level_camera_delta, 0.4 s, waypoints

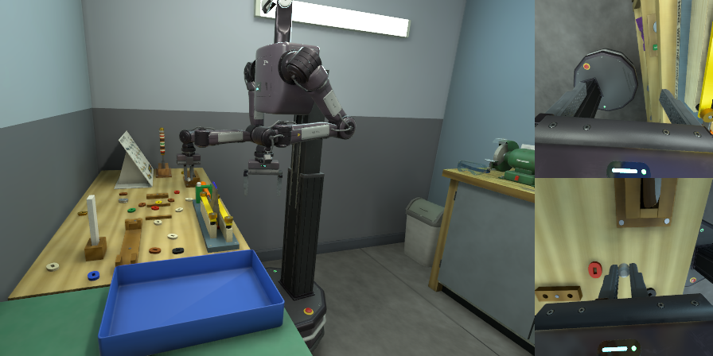R -375 404 1456, -1 100 1, 92 1 38, 16. L -3 340 1071, 0 100 0, -100 0 -6, 110. Base. Camera 1252, 1 26 97, 100 -5 0

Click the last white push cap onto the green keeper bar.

R579441395500477500484 L500500500500500500500
